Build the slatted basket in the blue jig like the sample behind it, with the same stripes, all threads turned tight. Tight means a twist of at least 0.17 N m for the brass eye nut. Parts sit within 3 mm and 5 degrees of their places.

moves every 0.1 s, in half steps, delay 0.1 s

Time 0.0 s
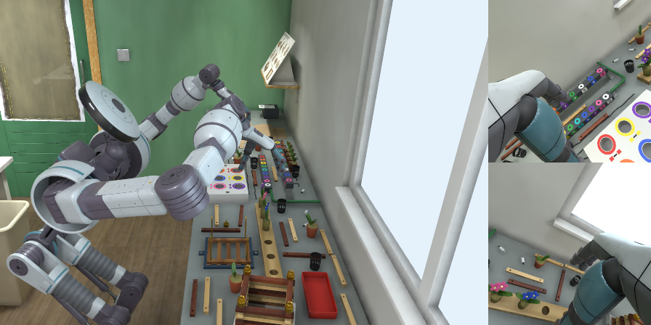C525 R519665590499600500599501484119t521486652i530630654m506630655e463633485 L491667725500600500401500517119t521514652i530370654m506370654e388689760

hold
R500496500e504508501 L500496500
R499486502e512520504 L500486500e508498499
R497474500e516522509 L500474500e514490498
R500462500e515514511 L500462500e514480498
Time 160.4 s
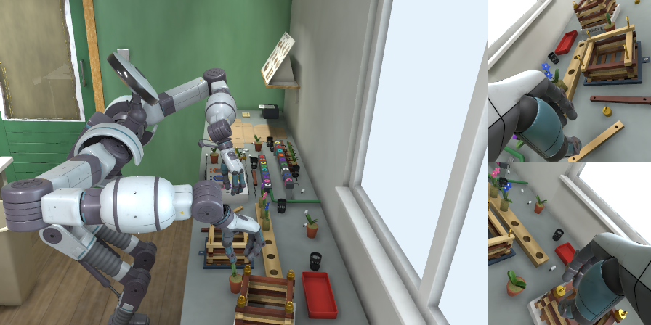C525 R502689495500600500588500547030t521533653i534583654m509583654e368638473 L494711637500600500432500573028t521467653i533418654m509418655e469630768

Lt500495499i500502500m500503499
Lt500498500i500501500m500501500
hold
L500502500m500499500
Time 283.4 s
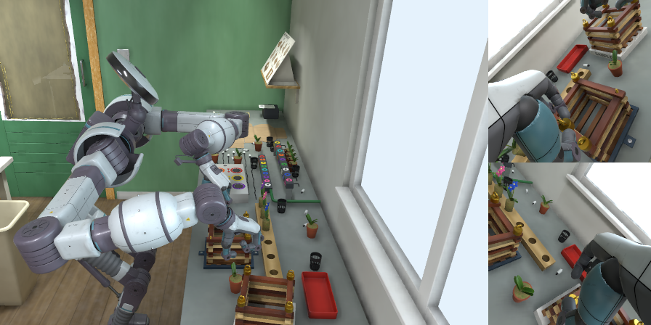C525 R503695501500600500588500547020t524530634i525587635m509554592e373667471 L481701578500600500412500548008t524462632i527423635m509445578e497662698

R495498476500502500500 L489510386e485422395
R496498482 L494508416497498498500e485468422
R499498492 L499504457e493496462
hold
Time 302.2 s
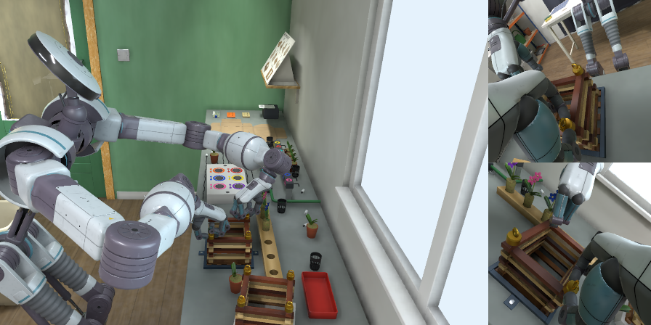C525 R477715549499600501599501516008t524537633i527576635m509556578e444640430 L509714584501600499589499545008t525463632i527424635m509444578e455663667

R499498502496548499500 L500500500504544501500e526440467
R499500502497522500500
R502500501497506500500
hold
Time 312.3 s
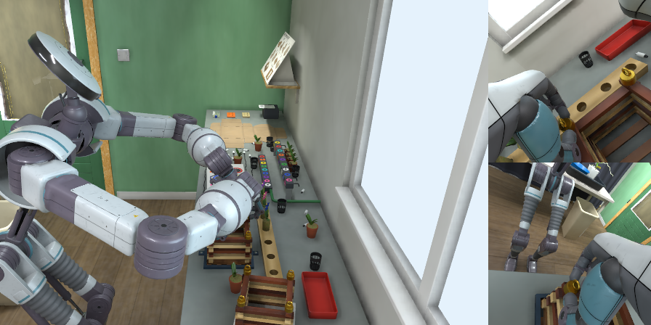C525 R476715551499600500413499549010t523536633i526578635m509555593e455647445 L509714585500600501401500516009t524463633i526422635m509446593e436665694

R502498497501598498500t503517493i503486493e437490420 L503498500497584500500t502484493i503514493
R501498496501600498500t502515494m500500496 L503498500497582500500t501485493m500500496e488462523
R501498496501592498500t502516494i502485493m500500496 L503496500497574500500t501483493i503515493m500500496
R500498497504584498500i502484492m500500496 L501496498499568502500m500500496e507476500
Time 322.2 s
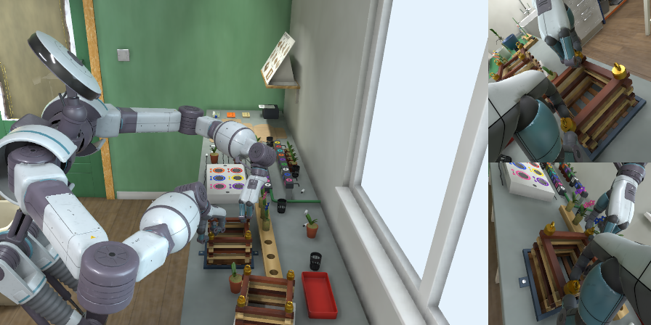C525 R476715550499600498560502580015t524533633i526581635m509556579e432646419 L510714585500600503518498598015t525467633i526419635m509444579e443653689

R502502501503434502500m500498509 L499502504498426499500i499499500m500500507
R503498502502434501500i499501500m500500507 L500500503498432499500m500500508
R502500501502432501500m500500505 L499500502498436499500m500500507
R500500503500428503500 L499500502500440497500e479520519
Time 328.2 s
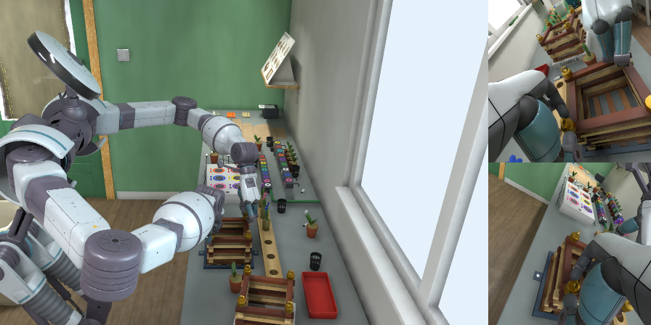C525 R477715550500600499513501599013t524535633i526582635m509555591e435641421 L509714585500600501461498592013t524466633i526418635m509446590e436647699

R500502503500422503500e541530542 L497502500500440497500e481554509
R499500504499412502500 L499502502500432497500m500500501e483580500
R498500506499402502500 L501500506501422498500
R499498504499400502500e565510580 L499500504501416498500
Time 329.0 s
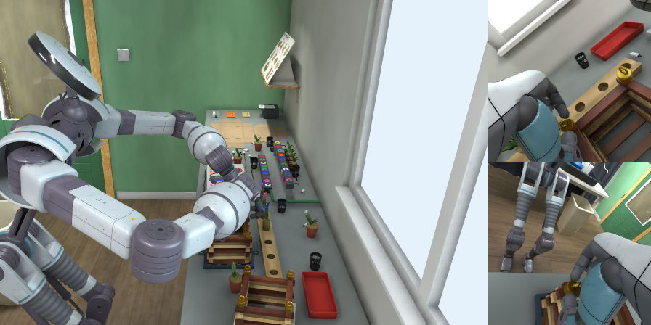C525 R476715551500600500410499544013t524535634i526582635m509555592e454648445 L509714586500600500401500511013t524466633i526418635m509446593e436663695

L498498499503488500500
hold
L500500500
Rt500502500i500498500 Lt500498500i500501500
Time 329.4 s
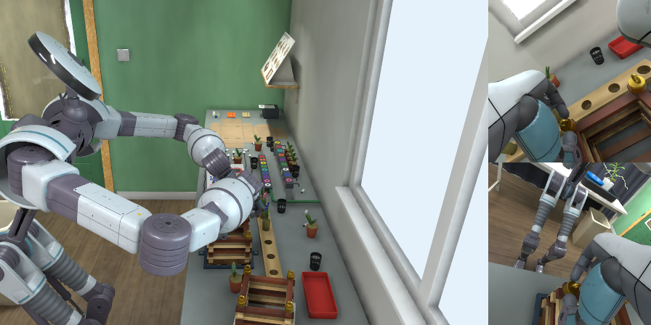C525 R476714551499600500405499530013t524535634i526582635m509555592e457647449 L509714586500600501400500496013t524466633i526418635m509446593e438664692

R500502500498506499500t500505500i500495500 L500502500500504500500t500495500i500504500
R500502500498512499500 L500502500500510500500
R500500500500520500500t500500499i500499499 L500500500500520500500t500501500i500504500
R500500500500530500500t501506497i501494497m500500498 L502500501500532500500t500498498i500503498m500500499
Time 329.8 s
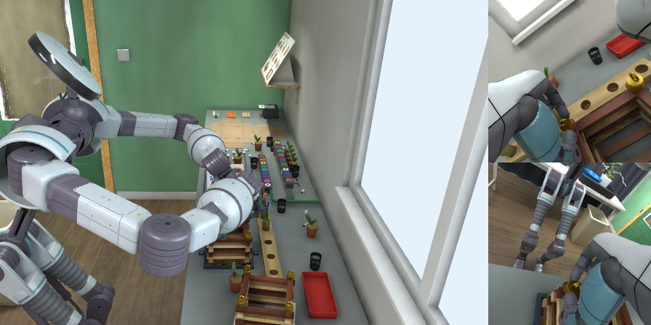C525 R476715551499600499406500534009t524537634i526578635m509555592e456647448 L509714586500600501400500500009t524463633i526421635m509446593e437664692

R500500500501558498500t502513494i502488494m500499496e467498451 L502502501500556500500t501491496i502509496m500500496
R501500498501584498500t503516493i503486493 L501500498500578500500t502484493i503514493
R502498497503598500500m500500496e437492420 L501498498500584500500t502484494m500500496e477468535
R501498496503600500500t503517493i503485493m500500496 L501498498497582500500t501483494i502515493m500500496e488458523
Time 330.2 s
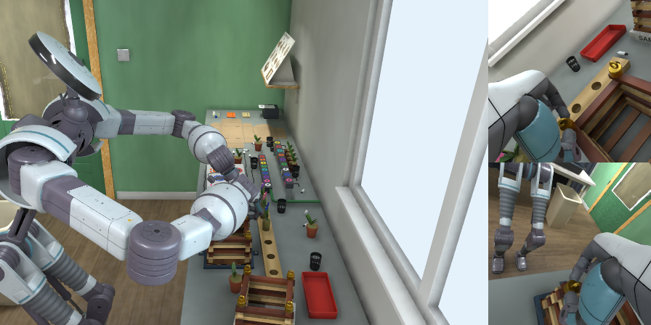C525 R476715551500600498427501569006t524539632i527577634m509554589e450647438 L509715586500600502407500538007t525462632i527423634m509446589e433661698

R501498496501592498500i502484493m500500496 L501498498496574502500i502516492m500500496
R501498498501584498500m500500496 L501498498499568502500i503516492m500500496e507476500
R501500498504578498500t502515494i503485493m500500496 L501500498499566502500t501486493i503515492m500500496
R501500498502570497500t502514494i503486493m500500496 L501500498499568502500t502487494i503514493m500500496
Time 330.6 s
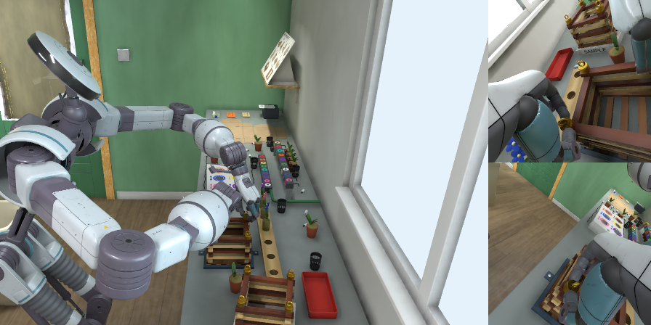C525 R476715551499600498487502599006t524539633i526577635m509554584e438643425 L509714586501600502441499581006t524460633i526422635m509445584e432654701

R500500497501566498500t501513495i502487494m500500497 L501500498500570503500t501488495m500500496
R501500498500564500500t501512495i501488494m500501497 L501500496500574503500t501489495i502513494m500499497e536500462
R501500498500564500500t501511495 L500500497500580503500
R501500498501566498500i502489495m500501499 L500500497502584501500i502512494e549504439
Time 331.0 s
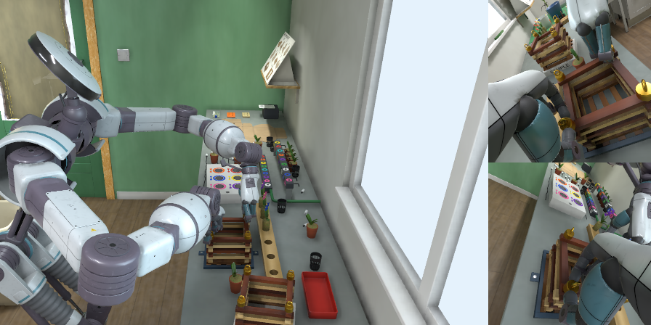C525 R476715550499600499537501593006t524539633i526577635m509555580e433642419 L509714585501600501489499599006t524461633i527423635m509445579e437655696

R498500499501570498500t501511496 L498500496502588501500t501490496
R498500499498576499500i502490495 L498500496502592501500e556500420
R498500499498582499500 L498500496502592501500
R500500500498590499500 L497500498504594501500i502511495
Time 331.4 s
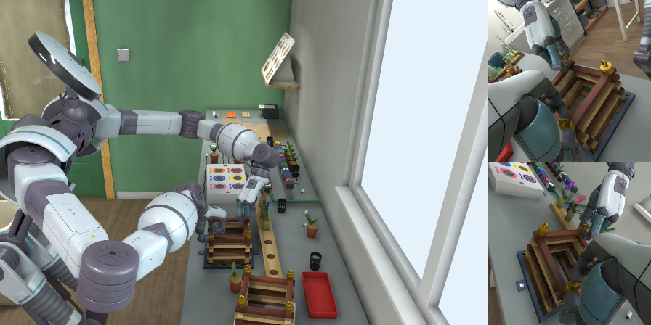C525 R476715550499600500578501563007t523539633i526577635m509555579e433647420 L509714585501600500551500586007t524461633i526423635m509444579e447657682

R497500500498598499500t502510496 L497500498504598501500e553482410
R497500500498592499500 L497500498504592501500
R497500500496574499500e559532575 L497498498506572499500e532478439
R499498502496550499500 L498498499506548499500t501490496i502510495e520476460
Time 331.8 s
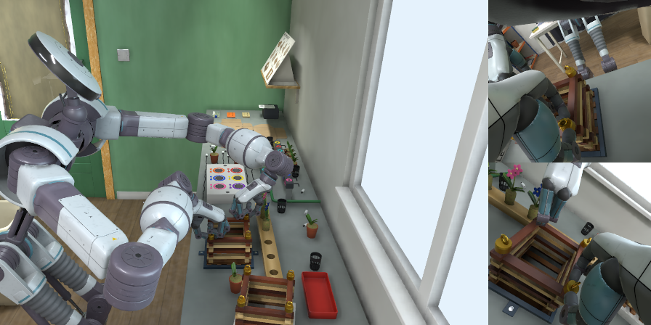C525 R476715549499600502600501500007t523539633i527577635m509555579e443657432 L509714584500600499594500534007t525462633i527423635m509444579e458654665

R499498502496524499500
L497500500i501509495
L497500500503500500500
Lt500492497i501508496
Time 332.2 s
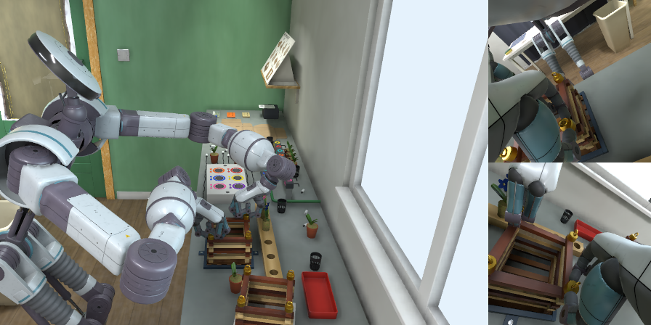C525 R476715549500600500597500478007t523539633i527577635m509555579e448659440 L509714584500600500599500513007t525462633i527424635m509444579e460652660

R500500500499500502500 Lt500490496i502509495
R500500500499498502500t502506498i501495498 L498500499501498498500t500495498i501505498
R500498500500494500500t500501500i500499500 L500500500501494498500t500499500i500501500
R503500500500472500500t500499500i500501500 L500500500501472498500t500501500i500499500e492498521
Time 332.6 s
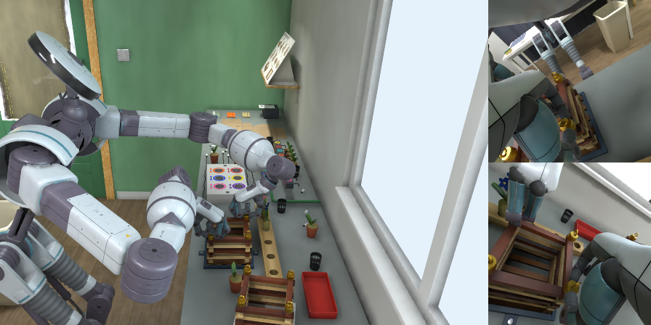C525 R476715549500600500598500478007t523538633i527577635m509555579e448659440 L509714584500600501599500513008t525462633i527424635m509444579e460652660

R503500500499434502500 L502500501501434498500
R503500500500408503500t500500499i500501499e435458416 L503500502500406500500t500501500i500499500e462512576
R501500498502400501500t500500499i500501500 L502500504498396499500i499499500
R503498500503404500500t500497500i500503500e440458434 L502498504498396499500t500503500i499497499e446506594
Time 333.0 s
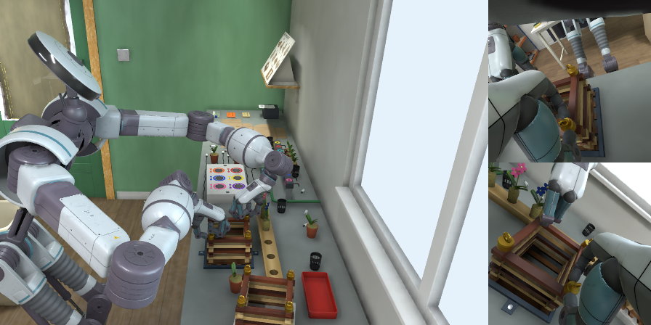C525 R476715550499600498598501519010t524536633i527578635m509555579e441654429 L509714584501600502585498552010t525464633i526422635m509444579e456653669

R502500501504414501500 L502500504497402500500t501503500i500496499
R502500501503422502500 L502500504497406498500i500498500e443496585
R502500501503426502500t501500500i499501500m500499506 L502502504497410498500t500500499i500499501m500501505
R502500501503430502500i499501500m500498509e501464496 L500500503497414498500t499499500m500502509e449482567
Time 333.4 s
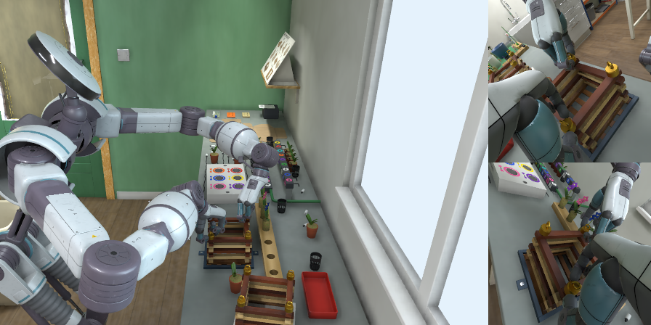C525 R476715550500600498566501575014t523533633i527581635m509555579e432646419 L509714585500600503528497596015t525467633i526418635m509444579e445653687

R502498501503434502500m500499510e511460505 L500500503497420498500m500502509
R502498501502436501500m500500508 L500498503497428498500m500500508
R502500501500434503500 L498500503497434498500
R500502503500430503500e527522527 L499500502500438497500m500499503e478500523
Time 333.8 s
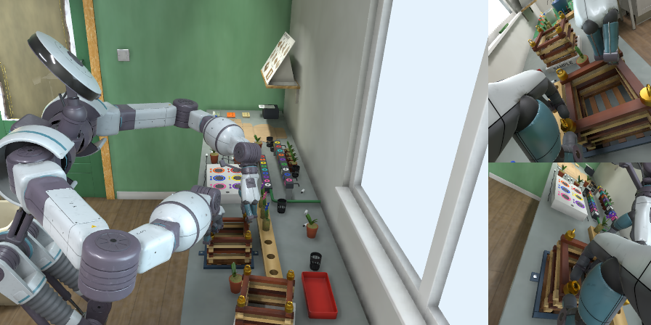C525 R477714550500600499523500597013t524534633i526582635m509554590e434640420 L510714585500600502470498595014t524466633i526418635m509447589e436648698

R500502503500428503500m500500501 L499500502500440497500e478538513
R499502502499420502500 L500500500500438497500m500500501e478574503
R499500504499410502500 L499502504500430497500e484574495
R498502506498402503500 L499502504501422498500
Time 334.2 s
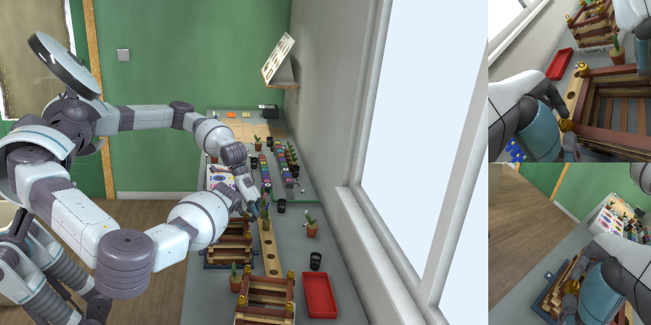C525 R477714550501600500469500595013t524534633i526582635m509554592e440643427 L509714585500600501431499573014t524466633i526418635m509446592e432655701

R498502503498402503500 L500500503501414498500
R498500503499408502500e560506581 L500498500502414497500
R497500500499424502500 L498498499502428497500
R497500500496446502500 L498498499502446497500
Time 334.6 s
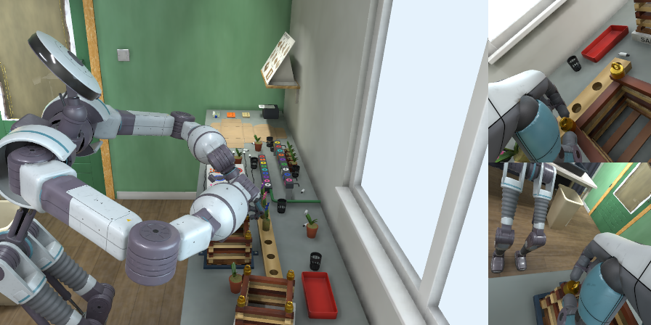C525 R476715551500600501415500553013t524534633i526582635m509554592e452647442 L509714586499600500402499521014t524466633i526418635m509446592e434664696

R497500500496472502500 L500500500502470497500
R499500502 L500500500503490500500
L500500500
hold
